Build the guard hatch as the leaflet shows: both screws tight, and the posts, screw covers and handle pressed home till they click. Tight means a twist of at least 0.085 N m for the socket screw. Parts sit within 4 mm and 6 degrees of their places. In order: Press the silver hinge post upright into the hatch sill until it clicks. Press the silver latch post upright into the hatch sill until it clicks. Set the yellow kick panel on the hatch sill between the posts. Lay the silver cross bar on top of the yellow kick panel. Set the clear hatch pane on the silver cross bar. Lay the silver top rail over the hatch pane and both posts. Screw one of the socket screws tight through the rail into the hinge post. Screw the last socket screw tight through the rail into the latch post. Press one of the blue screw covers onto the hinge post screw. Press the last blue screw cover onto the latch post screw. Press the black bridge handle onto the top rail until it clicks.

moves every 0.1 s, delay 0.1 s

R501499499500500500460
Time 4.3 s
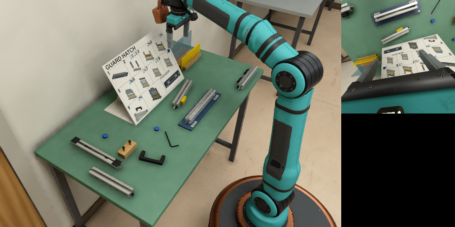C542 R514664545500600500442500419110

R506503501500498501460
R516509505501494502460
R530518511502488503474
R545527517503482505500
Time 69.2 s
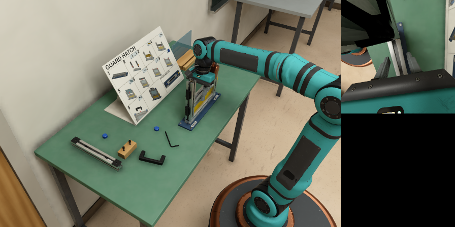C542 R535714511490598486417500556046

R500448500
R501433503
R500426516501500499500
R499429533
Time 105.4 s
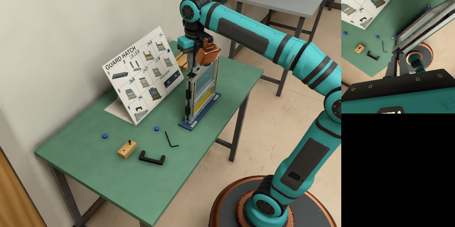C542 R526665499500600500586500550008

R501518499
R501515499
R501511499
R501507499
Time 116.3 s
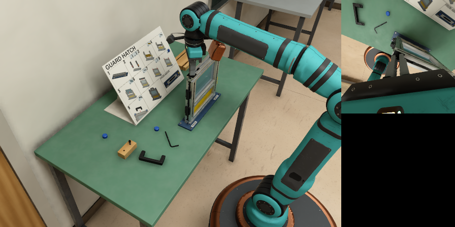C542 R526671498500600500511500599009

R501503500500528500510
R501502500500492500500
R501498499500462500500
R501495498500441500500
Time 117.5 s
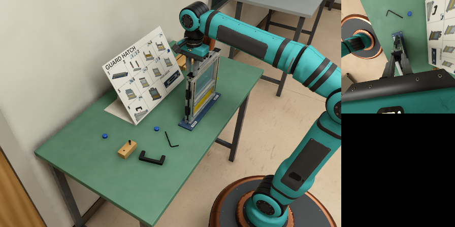C542 R526671498501600500410501544019

R501499500500427501500
R501499500500427501500
R501499499500427500500
R501499499500426500500
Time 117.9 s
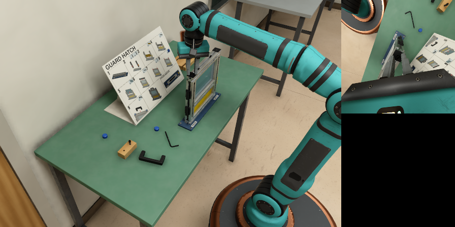C542 R526671498500600500405500468019

R501499499500426500500
R501499499500426501500
R501499499500427501500
R501499499500427501500
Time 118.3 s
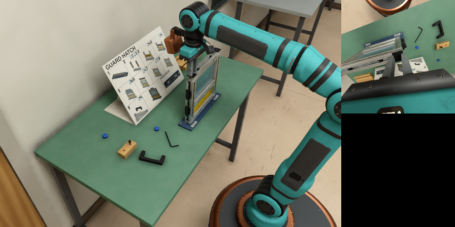C542 R526671498500600500456500410019

R501499500500427500500
R500499500500426500500
R500499500500426500500
R501499499500426500500
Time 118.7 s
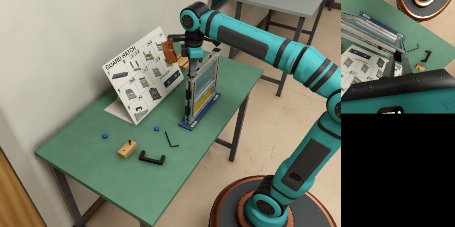C542 R526671498500600500532500405019

R501499499500427500500
R501499499500427500500
R501499500500430499500
R501499500500448499500
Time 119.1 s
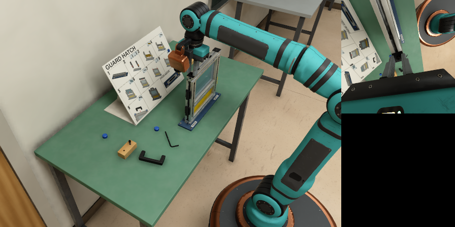C542 R526671498500600500589501455019

hold
R501499499500487500500
hold
hold
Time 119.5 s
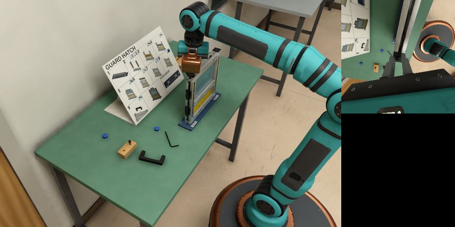C542 R526671498500600500599500489019

hold
R500499499500478500500
R500499499500457500500
R501499500500438500500
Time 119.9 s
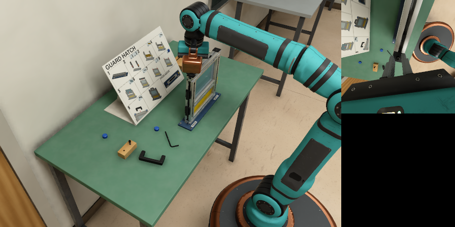C542 R526671498500600500600500498019

R501499500500434500500
R501499500500449500500
hold
hold
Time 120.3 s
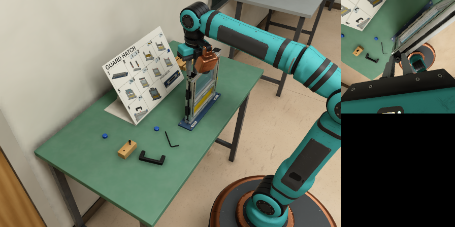C542 R526671498500600500582500557019

hold
hold
hold
R501499499500500500481
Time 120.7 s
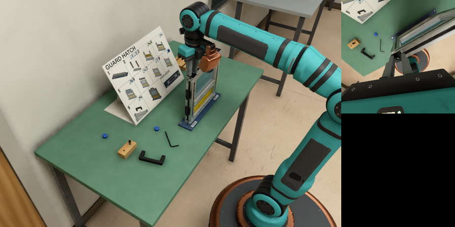C542 R526671498500600500578500562019

hold
hold
hold
R501499499500504500500
R501500500500522500500
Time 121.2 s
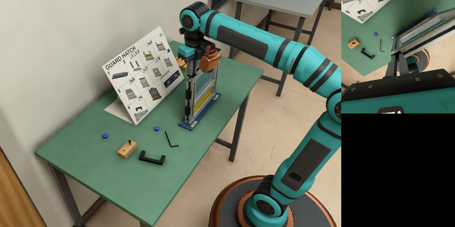C542 R526671498500600500578500562008

R501502500500543500500
R501502500500560500500
R501502500500568500500
R500502500500572500500
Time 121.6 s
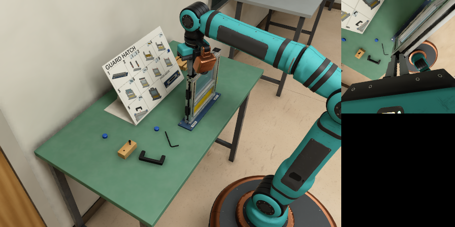C542 R526671498500600500597500524008

R500502499500573500500
R500502499500574500500
R501502499500574500500
R501502500500574500500
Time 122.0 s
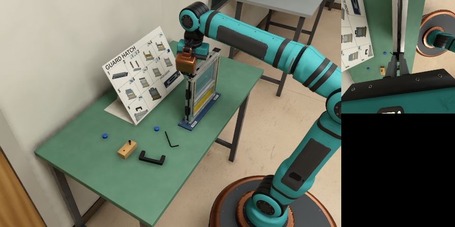C542 R526672498500600500586500450008

R501502500500574501500
R501502500500574500500
R501502500501574500500
R500502500501574500500
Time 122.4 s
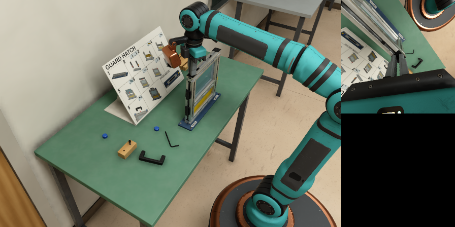C542 R526672498500600500526499403008

R500502500501573500500
R500502499501573500500
R501502499501574500500
R501502499501574500500
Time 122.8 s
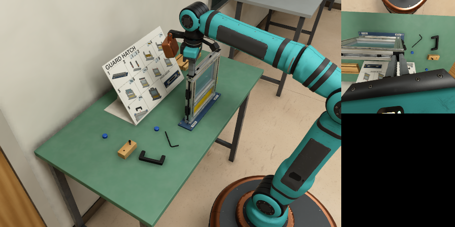C542 R526672498500600500451500413008

R501502500500574500500
R501502500500574500500
R501502500500574500500
R500502500501574500500
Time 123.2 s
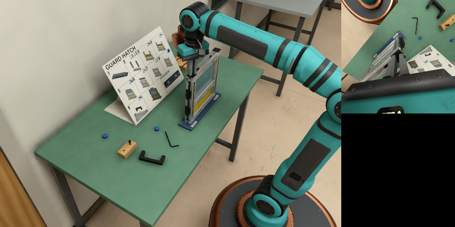C542 R526672498500600500404500473008

R500502500501574500500
R500502500500574500500
R501502500500574500500
R501502500500574500500
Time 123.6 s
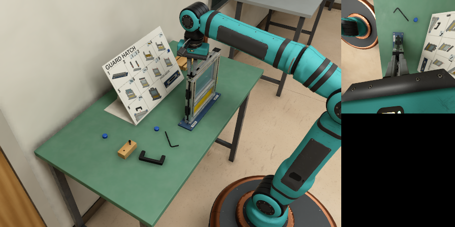C542 R526672498500600500413500549008

R501502500500574500500
R501502500500574500500
R501502500500574500500
R501503499500574500500
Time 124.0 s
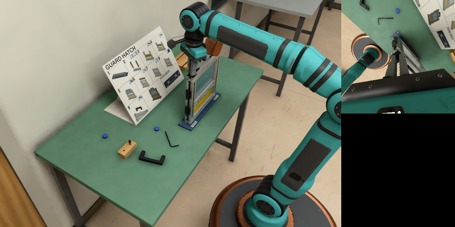C542 R526672498500600500472500596008

R501503499500570500500
R501502499500552500500
R501502500500527500510
R501500500500492500500
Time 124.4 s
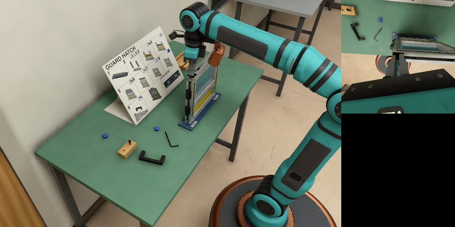C542 R526672498500600500539500592008

R501499500500462500500
R501496499500442500500
R501496499500432500500
R501498499500428500500
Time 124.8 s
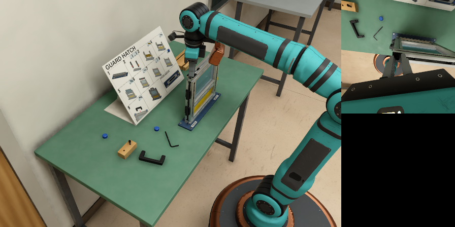C542 R526672498500600500505500600018

R501499499500427500500
R501499499500427500500
R501499499500427500500
R501499499500426500500
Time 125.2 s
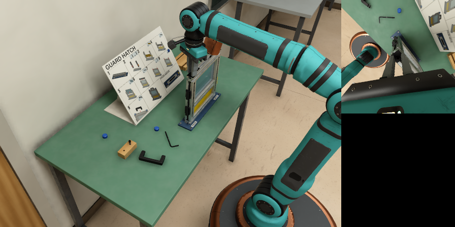C542 R526672498500600500434500575018

R501499499500426500500
R501499499500426500500
R501499499500427500500
R501499500500427501500
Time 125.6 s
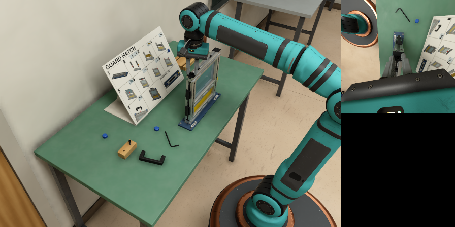C542 R526672498501600500400501506018

R501499500500427501500
R501499500500426501500
R501499499500426500500
R501499499500426500500
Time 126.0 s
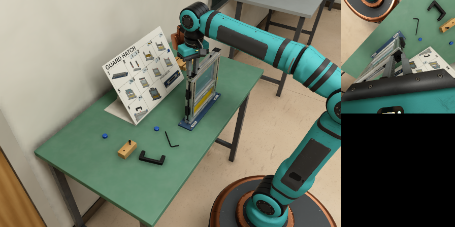C542 R526672498500600500425500434018

R501499499500427500500
R501498499500427500500
R501498499500427500500
R500499500500426500500
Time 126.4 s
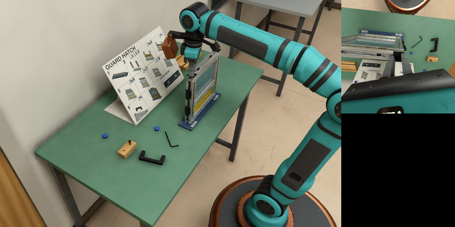C542 R526672498500600500493500400018

R500499500500426500500
R501499500499426500500
R501499499499427500500
R501499499500427500500
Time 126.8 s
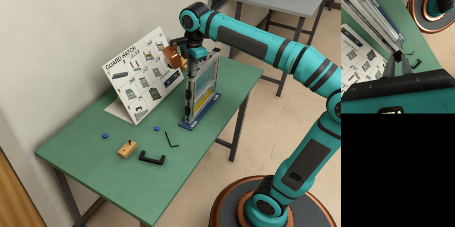C542 R526672498500600500565500424018

R501499499500430500500
R501499499500448500500
hold
hold
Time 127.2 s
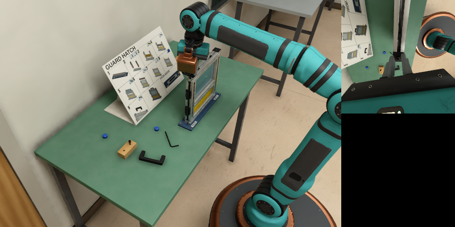C542 R526672498500600500598500482018

hold
hold
hold
R501499500500478500500
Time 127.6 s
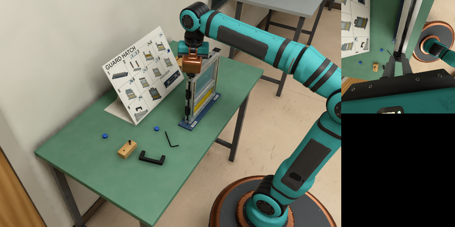C542 R526672498500600500599500489018

R501499500500456500500
R501499500500438500500
R500499499500434500500
R500499499500450500500
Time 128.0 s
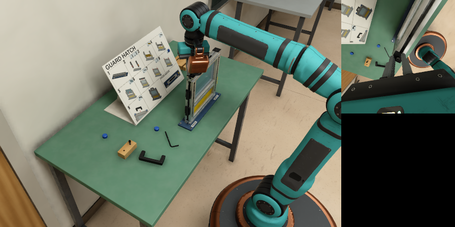C542 R526672498500600500595500531018

R500499499500470500500
hold
hold
hold
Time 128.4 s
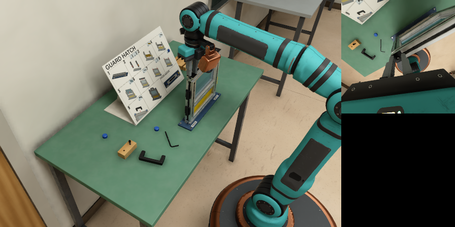C542 R526672498500600500579500562018

hold
R501499500500500500482
hold
hold
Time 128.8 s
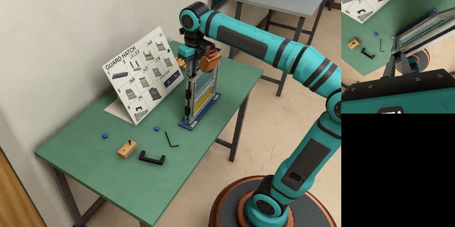C542 R526672498500600500578500562009

hold
R501499500501503500500
R501501500501521500500
R501502500500543500500
R501502500500560500500
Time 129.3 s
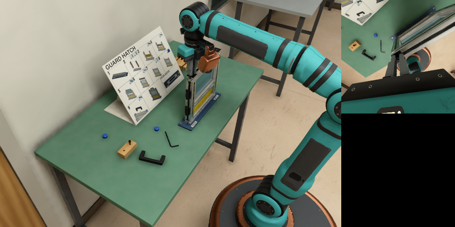C542 R526672498500600500587500548009

R501503500500569500500
R501503500500572500500
R501503500500573500500
R501503500500574500500
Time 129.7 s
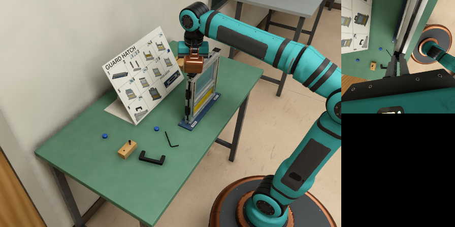C542 R526672498500600500597500477009

R501503500500574500500
R501503500501574500500
R501503500501574500500
R501503500501574500500
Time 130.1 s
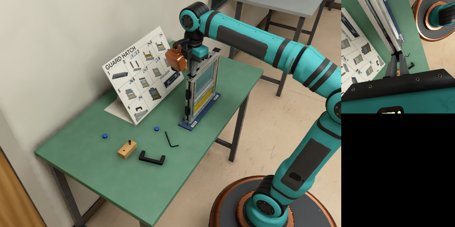C542 R526672498500600500553500415009

R501503500500574500500
R500503500500574500500
R500503500501574500500
R500503500501574500500
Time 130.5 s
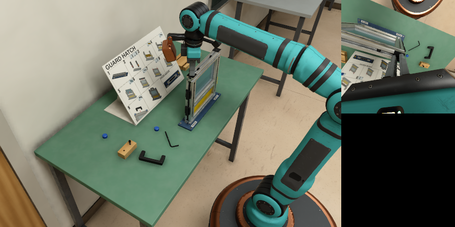C542 R526672498500600499478500402009

R501503500501574500500
R501503500501574500500
R501503500501574500500
R501503500500574500500
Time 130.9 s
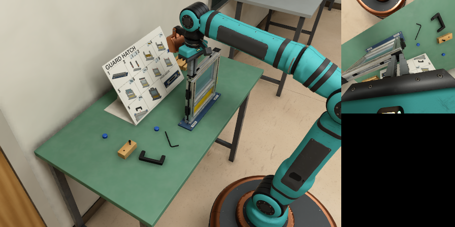C542 R526672498500600500416500446009

R501503500500574500500
R501503500500574500500
R501503500500574499500
R501503500500574499500
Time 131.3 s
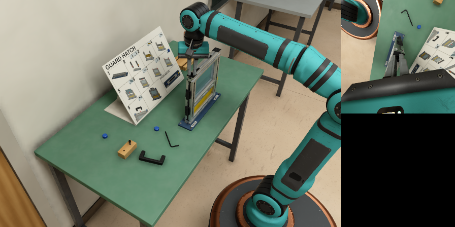C542 R526672498500600500402500521009

R501503501500574499500
R501503500500574500500
R501503500500574500500
R501503500500574500500
